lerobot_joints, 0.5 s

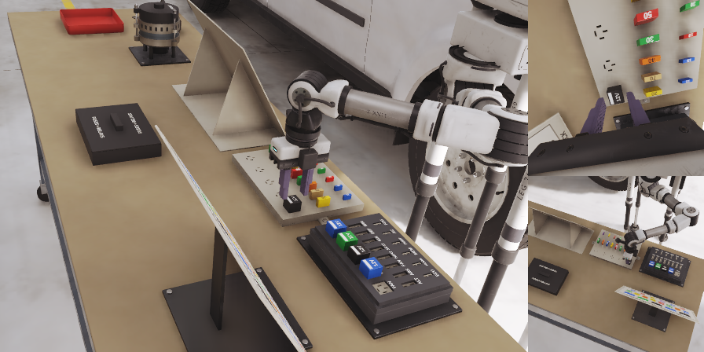R joints -62 102 86 111 77 89 41, 695 45 47, 0 0 -100, -100 0 0, 38. Torso joints 588. Base. Camera 1222 896 687, -40 -75 -52, -90 42 9
{"j1.pos": -62.3, "j2.pos": 102.2, "j3.pos": 86.2, "j4.pos": 111.1, "j5.pos": 77.0, "j6.pos": 89.2, "j7.pos": 41.0, "grip.pos": 34, "t1.pos": 588.1, "forward.pos": 0.0, "left.pos": 0.0, "turn_left.pos": 0.0}

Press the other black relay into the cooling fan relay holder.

{"j1.pos": -62.3, "j2.pos": 100.7, "j3.pos": 88.5, "j4.pos": 111.7, "j5.pos": 79.2, "j6.pos": 87.5, "j7.pos": 40.8, "grip.pos": 34, "t1.pos": 588.1, "forward.pos": 0.0, "left.pos": 0.0, "turn_left.pos": 0.0}
